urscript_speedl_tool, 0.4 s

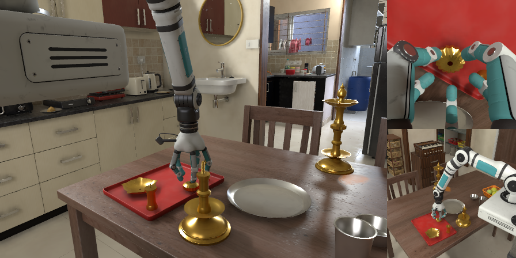R -20 372 846, 0 100 0, 86 0 51, 56, tips 0 -36 147, 34 -11 146, 21 29 146, -21 30 146, -34 -11 146. Base. Camera 430, -1 25 97, 100 3 0

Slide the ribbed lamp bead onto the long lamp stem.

speedl(in_tool([-0.002, -0.004, 0.065, 0.01, 0.02, 0.10]), a=5)
rq_move(164)
set_thumb([0.000, 0.000, 0.000])
set_index([0.000, 0.000, 0.000])
set_middle([0.000, 0.000, 0.000])
set_ring([0.000, 0.000, 0.000])
set_little([0.000, 0.000, 0.000])
set_base([0.000, 0.000, 0.000])
